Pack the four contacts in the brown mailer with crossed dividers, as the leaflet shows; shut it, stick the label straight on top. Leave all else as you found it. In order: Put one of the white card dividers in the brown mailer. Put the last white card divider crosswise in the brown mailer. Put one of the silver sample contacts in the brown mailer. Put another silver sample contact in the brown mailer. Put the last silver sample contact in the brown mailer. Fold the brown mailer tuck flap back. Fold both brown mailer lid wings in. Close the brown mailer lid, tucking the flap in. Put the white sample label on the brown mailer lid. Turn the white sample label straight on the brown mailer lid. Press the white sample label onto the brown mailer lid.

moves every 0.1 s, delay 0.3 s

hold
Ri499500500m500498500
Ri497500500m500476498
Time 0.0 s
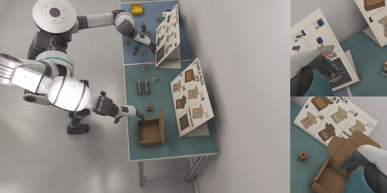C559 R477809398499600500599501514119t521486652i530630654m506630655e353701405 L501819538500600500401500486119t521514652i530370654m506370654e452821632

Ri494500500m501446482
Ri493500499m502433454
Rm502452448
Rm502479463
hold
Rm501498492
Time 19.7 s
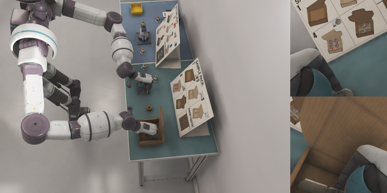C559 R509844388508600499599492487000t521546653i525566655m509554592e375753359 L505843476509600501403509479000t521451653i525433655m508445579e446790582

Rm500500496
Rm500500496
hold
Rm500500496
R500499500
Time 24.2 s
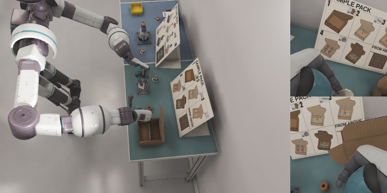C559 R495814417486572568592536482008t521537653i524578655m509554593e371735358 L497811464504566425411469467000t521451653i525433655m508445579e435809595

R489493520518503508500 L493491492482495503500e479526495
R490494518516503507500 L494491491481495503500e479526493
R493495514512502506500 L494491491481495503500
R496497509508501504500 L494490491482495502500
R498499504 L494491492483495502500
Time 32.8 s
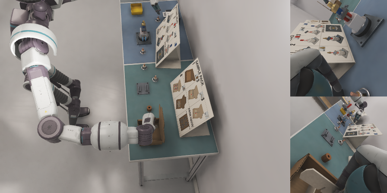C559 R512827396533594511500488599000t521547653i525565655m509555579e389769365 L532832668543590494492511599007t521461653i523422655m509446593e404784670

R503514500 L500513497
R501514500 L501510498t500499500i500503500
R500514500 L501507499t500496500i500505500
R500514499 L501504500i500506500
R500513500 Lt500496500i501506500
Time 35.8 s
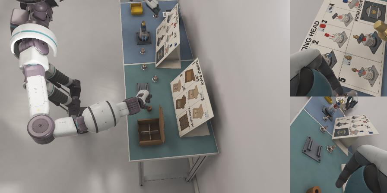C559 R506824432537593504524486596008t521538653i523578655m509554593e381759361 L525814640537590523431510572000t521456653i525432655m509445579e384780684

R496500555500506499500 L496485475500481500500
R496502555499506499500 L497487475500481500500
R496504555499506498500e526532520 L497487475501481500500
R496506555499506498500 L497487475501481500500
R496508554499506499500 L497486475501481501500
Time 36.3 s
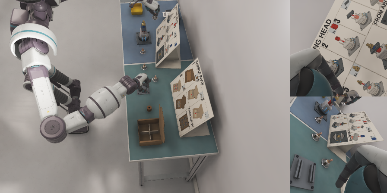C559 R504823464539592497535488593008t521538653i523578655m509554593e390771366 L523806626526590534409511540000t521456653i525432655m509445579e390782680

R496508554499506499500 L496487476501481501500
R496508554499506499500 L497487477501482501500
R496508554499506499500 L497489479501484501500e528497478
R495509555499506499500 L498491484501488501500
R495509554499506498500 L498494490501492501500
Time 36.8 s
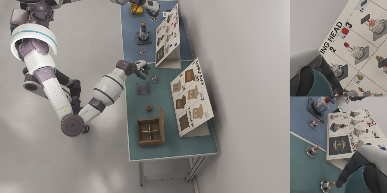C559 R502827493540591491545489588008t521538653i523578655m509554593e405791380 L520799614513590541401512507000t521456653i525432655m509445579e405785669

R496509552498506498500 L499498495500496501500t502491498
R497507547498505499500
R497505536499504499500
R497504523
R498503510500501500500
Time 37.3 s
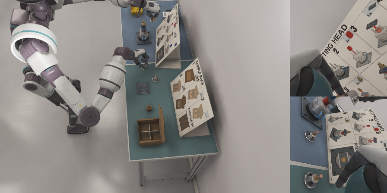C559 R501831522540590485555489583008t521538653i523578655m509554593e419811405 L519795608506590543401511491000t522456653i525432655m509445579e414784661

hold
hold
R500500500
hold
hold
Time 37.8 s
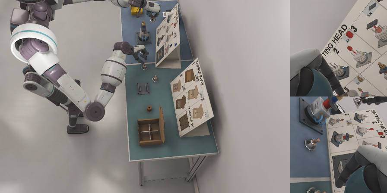C559 R500832530540590483558490581008t521538653i523578655m509554593e424817416 L519795608506590543401511491000t522456653i525432655m509445579e414784661

R499507500
R499515501
R499519502
R501517502
R501515502e497502499
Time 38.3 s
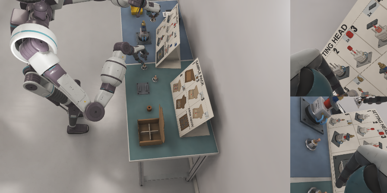C559 R500833530540590483557490581008t521538653i523578655m509554593e424817416 L519795608506590543401511491000t522456653i525432655m509445579e414784661

R501513501i500498500
R501508500t500504500i501494500
R501504499t500505500i501493500
Ri501493500
R500501500t500504500i501493500
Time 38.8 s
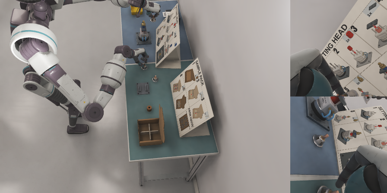C559 R500842531540590483557490581007t521538653i523578655m509554593e421819416 L519795608506590543401511491000t522456653i525432655m509445579e414784661

Rt500504500i501493500
Rt500501500i500497499
Rt501505498i501494497m500500498
Rt501509497i501491496m500499496
hold
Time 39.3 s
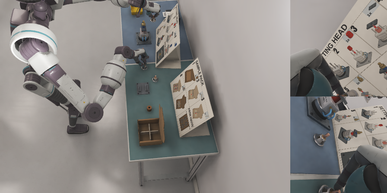C559 R500843531540590483557490581000t521543654i525569656m509554593e421820416 L519795608506590543401511491000t522456653i525432655m509445579e414784661

R500499500t501509497i501490497m500500496
R500491500m500500496
R500481500m500500496
R500472500500498500500m500500496
R501470501500495500500
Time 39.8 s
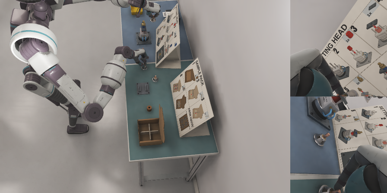C559 R500843531540590483557490581000t521544653i524569655m509553588e421820416 L519795608506590543401511491000t522456653i525432655m509445579e414784661

R503472502499490500500m500500496
R504479503499486500500
R505484503500483500500m500501497
R506489504501481501500
R506491503501481501500
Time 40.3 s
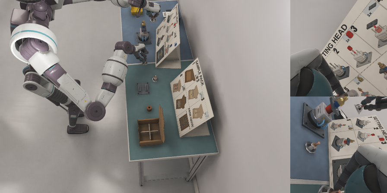C559 R501829532542590487548490587000t521543653i524568655m509554582e426814415 L519795608506590543401511491000t522456653i525432655m509445579e414784661

R506492504501481501500m500502498 Lt503491498
R506493504500481500500
R507494504500481500500
R507494504501481501500
R506494503501482501500
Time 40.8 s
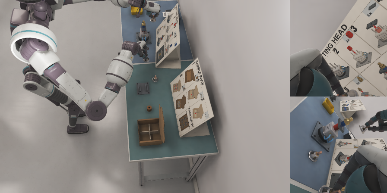C559 R504824534544590500520490597000t521543653i525568655m509555580e430804410 L519795608506590543401511491000t522456653i525432655m509445579e414784661

R505495503501486500500
R504497503500490500500e507493503
R502498502500494501500
hold
R500499500
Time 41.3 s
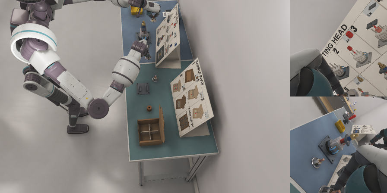C559 R508821537542590515487490599000t521543653i525568655m509556578e434799410 L519795608506590543401511491000t523456654i525432655m509445579e414784661

hold
hold
B500499496
B499496488
B498493477
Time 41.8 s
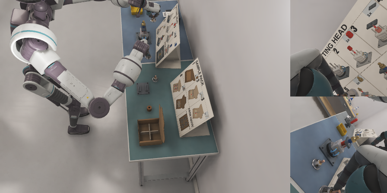C559 R508821537540590516484490598000t521543653i525568655m509556578e435797411 L519795608506590543401511491000t523456654i525432655m509445579e414784661

B497490466
B496487455
B495484446
Lt501491497 B494481438
B493479431
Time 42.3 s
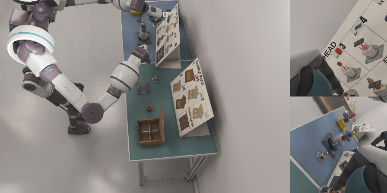C559 R508821520541590513492490599000t521543653i524568655m509556578e428797402 L524796590509590542401511499000t523456654i525432655m509445579e422784653

B493478426
B492477422
B492477420
L499499501500500499500 B492477420
Rt502509498 B492477422
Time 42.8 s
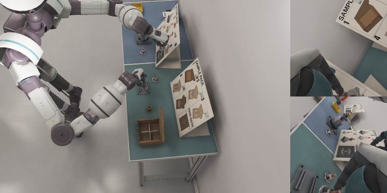C559 R500821471543590504513490599000t521543653i525568655m509556578e393797372 L531796535518590539403510520000t523456653i525432655m509445579e447784617

L499499501 B492478424
B493479428
B494481434
B495483442
B495485451
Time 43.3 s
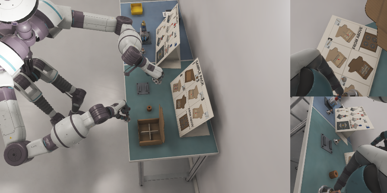C559 R469821406542590490544489589000t522543653i525568655m509556578e342797347 L520795457530590532414511550000t523456653i525432655m509445579e464784566

B496488460
B497491470
B499494481
hold
hold
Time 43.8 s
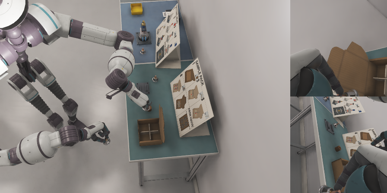C559 R442821373540590482560489579000t522543653i525568655m509556578e303797339 L501795414535590526425511565000t523456653i525432655m509445579e468784529

hold
hold
hold
hold
hold
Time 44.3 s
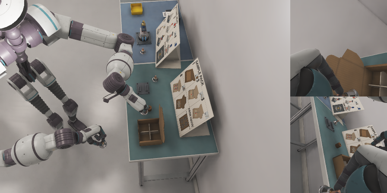C559 R439821370539590481561490578000t522543653i525568655m509556578e297797339 L499795410536590524427511567000t523456653i525432655m509445579e468784523

hold
hold
hold
R510499496 L501508498
R523498490 L503518496
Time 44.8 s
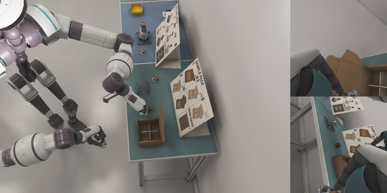C559 R439821370539590481562490578000t522543653i525568655m509556578e297797339 L499795409536590524427511567000t523456653i525432655m509445579e468784523

R536498485 L507531494
R545497482 L509537492
R549496479 L509539492
R550495479 L507535492500500500500e495511498
R550495479 L505527494e497507499
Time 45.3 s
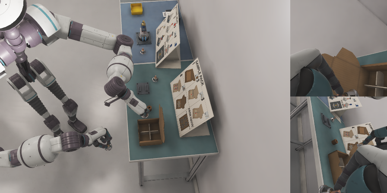C559 R450820365539590482561489578000t522543653i525568655m509556578e305797340 L501805407536590525426511567000t522456653i525432655m509445579e466788522

R549495479 L503518497500500500500
R547496480 L501510499
R544496482e543483515
R535496486e534484512
R524496490499500499500
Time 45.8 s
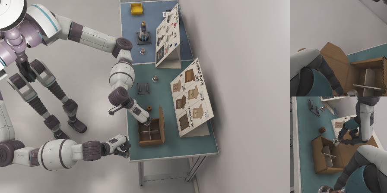C559 R476819353539591482561489578000t522543653i525568655m509556578e331793345 L504820404535590526426510567000t523456653i525432655m509445579e464793521

R511499494
Lt500491498i501510497
hold
L500499500
L502500500
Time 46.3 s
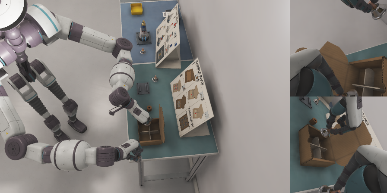C559 R490818347539590482561489579000t522543653i524568655m509556578e347787351 L504820404535590525426510567000t523456653i525432655m509445579e464794521

L511505500500500498500
L520511500499500497500
L523519501499500497500
R500500500 L520524501500500497500
L513527501
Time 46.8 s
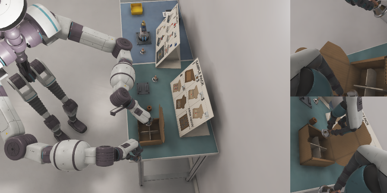C559 R490817347539590482561490578000t522543653i525568655m509556578e347787351 L507821404537589525426512567000t522457654i525432655m509445579e464794521

L507527501e496508503
L503524501e497507503
L500519500499500499500e497506502
L499517500
L500514500t501492498i501507498
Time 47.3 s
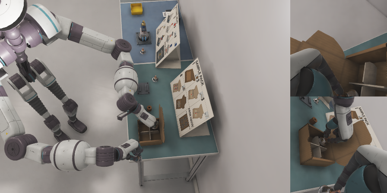C559 R490818347539590481561490578000t522543653i525568655m509556578e347787351 L515834404539588525427514567000t522457654i525432655m509445579e462798523

L500510500t500497499i500502499
Lt500501500i500499500
L499500500
Lt500501500
Li500499500
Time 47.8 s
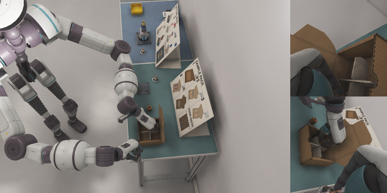C559 R490818347539590481561490578000t522543653i525568655m509556578e347787351 L515841404540588525427515566000t521457654i524431655m509445579e460801523

L500499500t501503500i500497500
L500491500t500505500i499493499m500500502
R500499502 L500482500t500503500m500503505
R504499511 L498476500t500500499i499496500m500501509
R508501522 L495474501m500500505
R513502535 L489471503500501501500m500500503e506489503
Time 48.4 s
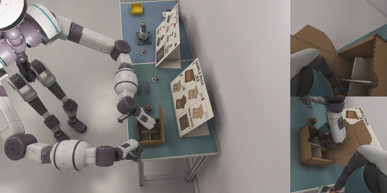C559 R490818347539590481561490578000t522543653i525568655m509556578e347787351 L515841404540588525427515567002t521460654i524429655m509445579e461800523

R516502544 L485471508499503502500t500501500i500499500m500500503e506488511
R517502550 L486481523497507505500e504490533
R518502551 L491493539496510509500m500500503
R517503549 L496502548495512511500m500500503
R516501546 L498505549494513511500
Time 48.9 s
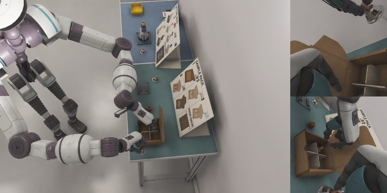C559 R495819360539590482561490578000t522543653i525568655m509556578e351788354 L511826405540589523428515568005t522461653i523423655m509447588e463795525

R512501535e513499511 L499507549493513511500m500499502
R508501522 L500507547493513512500
R504499510 L505506545494514512500
L510506543494514512500
L519505538494513511500e491476537
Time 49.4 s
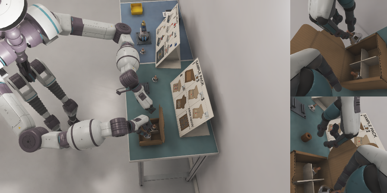C559 R504820383539590481561490578000t522543653i524568655m509556578e360790362 L508826425529595509441510580006t522461653i524422655m509447592e461790558

R500500500 L525503532494511510500
L524502524495508508500
L517503516496506506500
L509501508
hold
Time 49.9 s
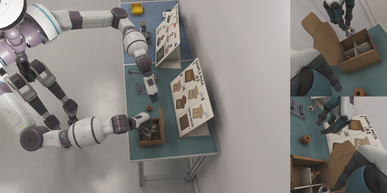C559 R505820387539590481561489578000t522543653i525568655m509556578e361790363 L514829448509599494461509592007t522462653i524422655m509446593e456778581

hold
L500500500
R502501500
R510506500500501499500
R519512500501501497500
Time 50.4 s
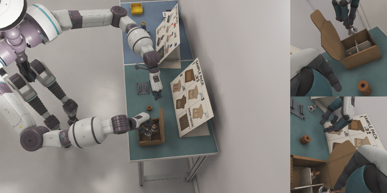C559 R505820387539590482561489578000t522543653i524568655m509556578e361790363 L518830452504599490466510593007t522462653i524422655m509446593e456778582

R522520500
R520526500500501498500
R514527501
R507527500
R503523500500500499500
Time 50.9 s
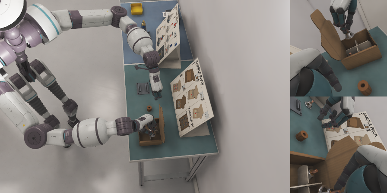C559 R512825387541589482561487578000t522543653i525568655m509556578e365791368 L518830452504599490466510593007t522462653i524422655m509446593e456778582

R501520500
R500516500
R500514500t501508498i501494498
R500510500t500503499i500498499
Rt500499500i500501500
